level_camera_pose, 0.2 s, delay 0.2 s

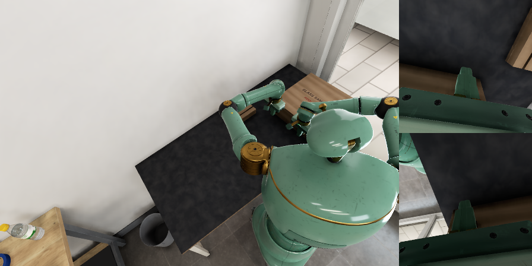R 346 1094 639, 1 100 0, -57 0 82, 0. L 234 1096 798, 0 100 -1, -57 1 82, 0. Base. Camera 1203, -16 83 54, 98 19 0
R587773410501600500443500582000 L559774449500600499443501582000 B500500500

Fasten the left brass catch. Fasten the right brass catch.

R590774413 L562774454500600499443501582000
